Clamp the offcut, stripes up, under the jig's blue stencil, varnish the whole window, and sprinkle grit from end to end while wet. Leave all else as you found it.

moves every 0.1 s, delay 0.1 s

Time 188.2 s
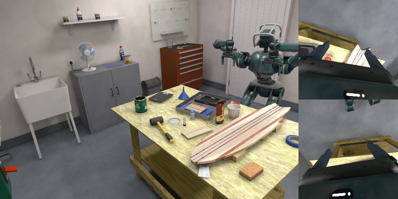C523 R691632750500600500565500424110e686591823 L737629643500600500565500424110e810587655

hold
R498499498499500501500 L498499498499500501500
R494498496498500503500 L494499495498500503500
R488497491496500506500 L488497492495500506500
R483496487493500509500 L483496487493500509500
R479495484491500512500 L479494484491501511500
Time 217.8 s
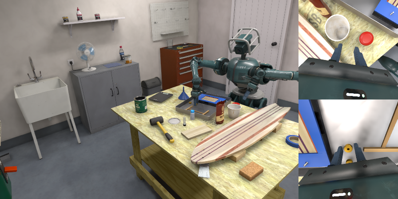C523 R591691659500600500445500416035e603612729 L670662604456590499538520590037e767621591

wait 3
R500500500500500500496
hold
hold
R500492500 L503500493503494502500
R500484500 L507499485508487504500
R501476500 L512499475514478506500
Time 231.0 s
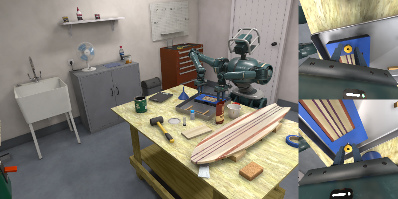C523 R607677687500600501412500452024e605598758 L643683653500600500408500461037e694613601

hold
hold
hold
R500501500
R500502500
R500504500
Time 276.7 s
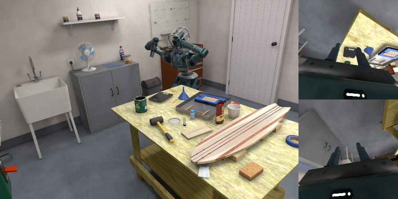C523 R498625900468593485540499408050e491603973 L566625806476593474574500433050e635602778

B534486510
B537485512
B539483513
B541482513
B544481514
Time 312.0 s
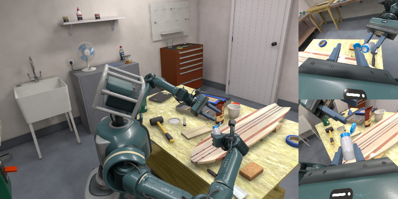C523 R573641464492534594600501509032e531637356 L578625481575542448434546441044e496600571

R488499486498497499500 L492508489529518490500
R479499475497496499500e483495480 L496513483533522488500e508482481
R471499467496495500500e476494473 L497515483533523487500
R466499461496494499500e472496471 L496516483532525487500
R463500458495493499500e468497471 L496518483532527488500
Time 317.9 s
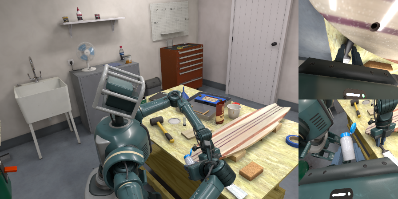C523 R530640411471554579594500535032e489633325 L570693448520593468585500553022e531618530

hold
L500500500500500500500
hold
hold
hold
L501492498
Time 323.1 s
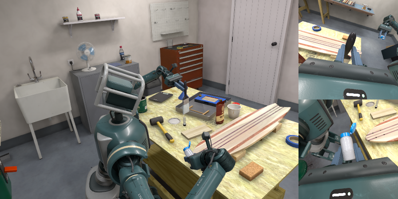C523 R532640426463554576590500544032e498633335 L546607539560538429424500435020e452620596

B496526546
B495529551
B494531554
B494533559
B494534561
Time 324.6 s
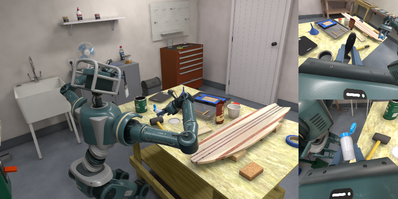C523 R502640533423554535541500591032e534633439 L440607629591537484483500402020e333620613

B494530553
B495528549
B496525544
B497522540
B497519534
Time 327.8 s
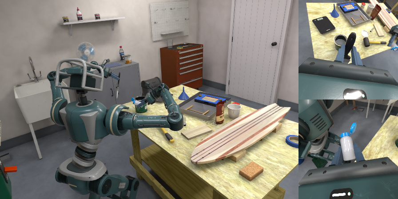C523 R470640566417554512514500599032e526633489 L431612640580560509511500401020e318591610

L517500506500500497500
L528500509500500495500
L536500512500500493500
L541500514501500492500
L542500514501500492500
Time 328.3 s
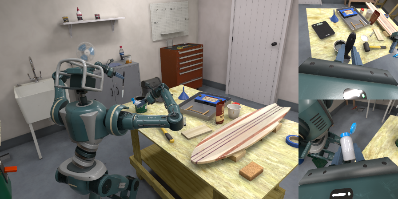C523 R470640566417554512514500599032e526633489 L444613645584553509511500401020e330594616

L542500514501500492500
L541501514501500492500
L536505512500499492500
L528511510500499493500
L518519507
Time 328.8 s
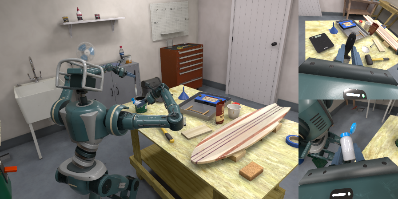C523 R470640566417554512514500599032e526633489 L464614653590542510511500401020e345599620

L508525503
L502527501500500499500
L500527501e498509504
L499528501
L499527500
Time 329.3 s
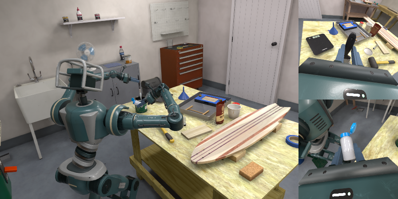C523 R470640566417554512514500599032e526633489 L469627655592538511512500401020e348606624

L499528501
L500528500
L500528500
L500527500
L500523500
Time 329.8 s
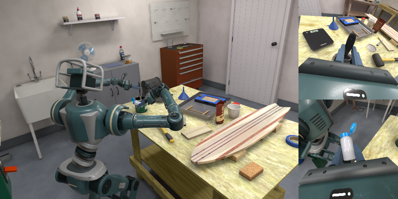C523 R470640566417554512514500599032e526633489 L469642655592538511512500401020e348613626

L500518500
L499510500
hold
L500500500
hold
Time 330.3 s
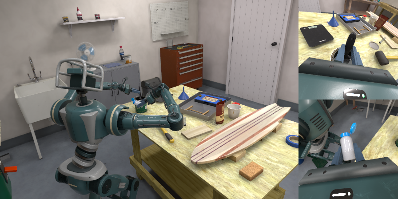C523 R470640566417554512514500599032e526633489 L469650655592538511512500401020e348618627

hold
hold
hold
L500499500
L500492500
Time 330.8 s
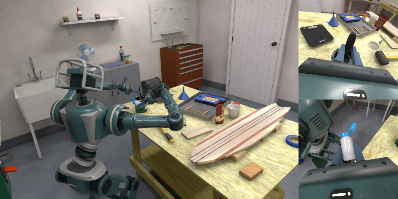C523 R470640566417554512514500599032e526633489 L469650655592538511512500401020e348618627

L500483500
L500475500
L500469499
L500467499
L501467499
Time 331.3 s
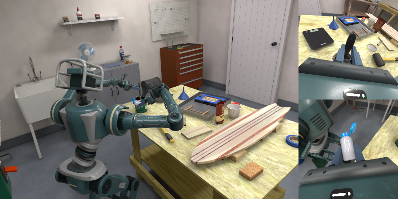C523 R470640566417554512514500599032e526633489 L469638655592538511512499401020e348611625

L501467499
L500467499
L500467500
L498467500
L491470499
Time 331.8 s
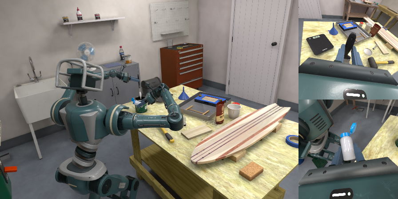C523 R470640566417554512514500599032e526633489 L469620655592538510512499401020e349603622

L481475497
L463483496
L448491494e449493495
L441495493
L439497493
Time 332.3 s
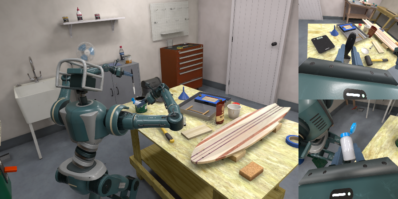C523 R470640566417554512514500599032e526633489 L454610653592538511512500401020e334599620

L439498493
L439498493
L440497493
L439497493
L439497493e456521476
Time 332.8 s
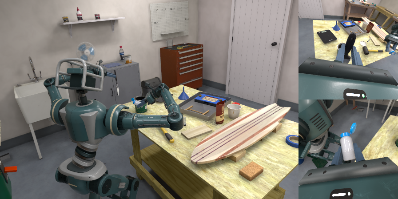C523 R470640566417554512514500599032e526633489 L420608647592537511512499401020e304606611

L441497493
L445497493
L452498494
L464499496
L477500498
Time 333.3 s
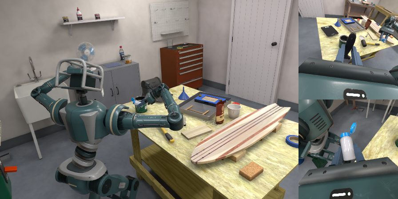C523 R470640566417554512514500599032e526633489 L390606642592537511512499401020e284618597

L489499499
hold
hold
hold
hold
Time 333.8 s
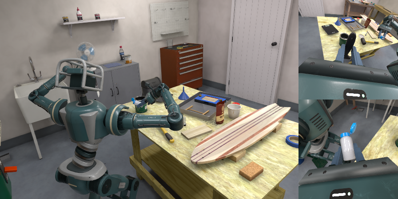C523 R470640566417554512514500599032e526633489 L384606641592538510512499401020e282621595

hold
hold
hold
hold
hold
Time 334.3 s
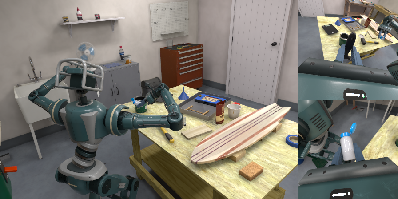C523 R470640566417554512514500599032e526633489 L384606641592538510512499401020e282621595

hold
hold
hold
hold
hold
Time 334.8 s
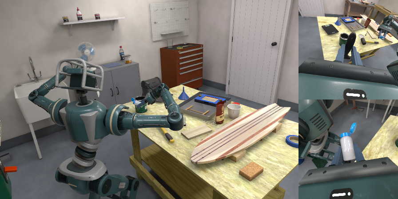C523 R470640566417554512514500599032e526633489 L384606641592538510512499401020e282621595

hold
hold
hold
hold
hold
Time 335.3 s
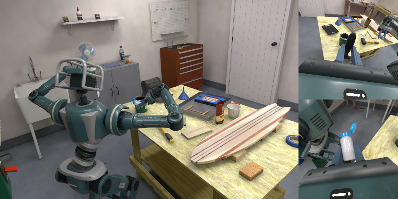C523 R470640566417554512514500599032e526633489 L384606641592538510512499401020e282621595

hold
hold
B501501501
B503504507
B507509515
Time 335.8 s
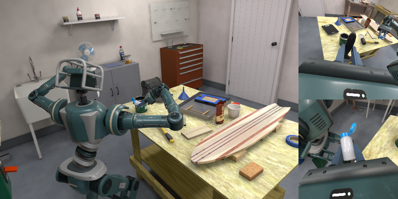C523 R470640567417554512514500599032e526633490 L383606641592538511512499401020e281621595

B511514524
B515519531
B518524538
B521528545
B523531550
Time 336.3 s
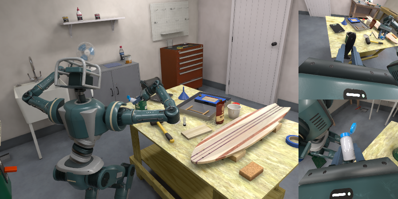C523 R459640583416554504504500600032e522633512 L366606649590538520521499402020e269621593

B525534555
B526536558
B527537560
B527537560
B527537560
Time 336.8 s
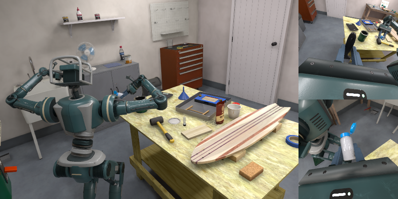C523 R430640616417554485483500598032e507633560 L325606660584538538542499409020e243621584

B527537559
B526536557
B524533553
B522530548
B519526543
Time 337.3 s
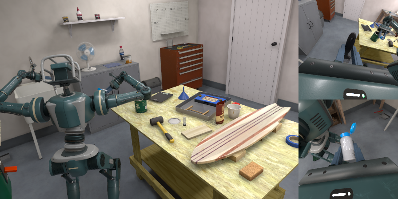C523 R393640642423554467461500592032e481633605 L281606662574538556561499421020e218621570

L500500500500500501500 B516522536
B513517529
B510512521
B507508513
B503503505
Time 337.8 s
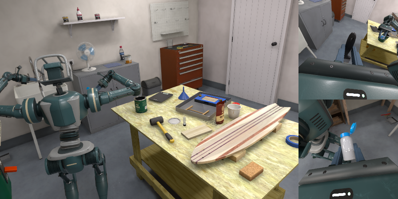C523 R370640653427554458450500586032e462633627 L256606659565538565571500429020e205621559

hold
hold
hold
hold
hold
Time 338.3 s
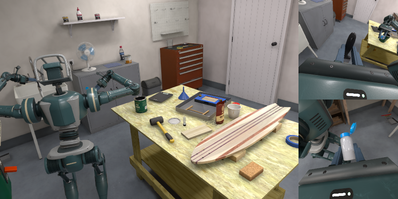C523 R369640654428554457449500586032e460633629 L255606658565538566571500430020e204621558

hold
B501501499
B504502495
B510504489
B515507483
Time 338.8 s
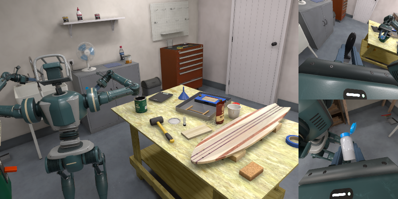C523 R368640654427554458449500586032e460633629 L255606659565538565571500429020e204621560

B520509478
B525512472
B531514466
B535515462
B539517457
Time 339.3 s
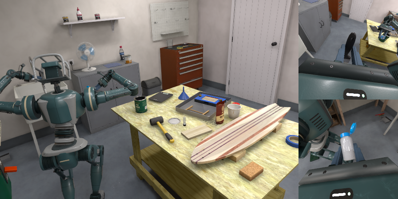C523 R368640662424554465458500591032e457633627 L255606677571538559564500423020e195621583

B543518453
B547520448
B550521445
B554522441
B557524437
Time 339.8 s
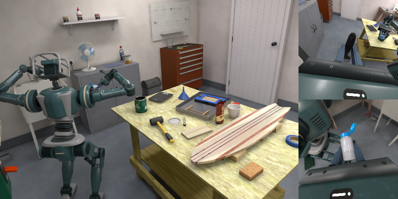C523 R370640678418554482478500598032e449633626 L263606717582538543546500411020e184621644

B559525435
B562525432
B564525431
B565526429
B567527427
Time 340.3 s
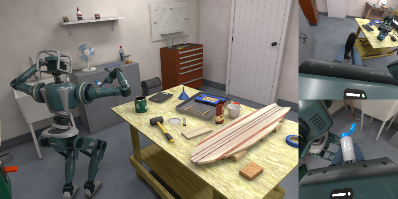C523 R376640695416554501501500600032e442633626 L281606758590538522524500403020e186621698

B567527427
B566527427
B566527427
B566526428
B566526428
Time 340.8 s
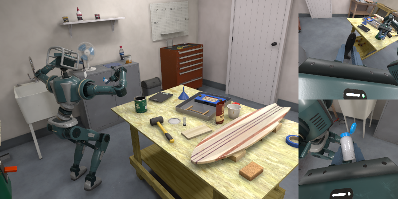C523 R389640713420554525529500596032e432633628 L315606800592538496496500400020e207621770

B563526431
B562525432
B560524434
B558524437
B555523440
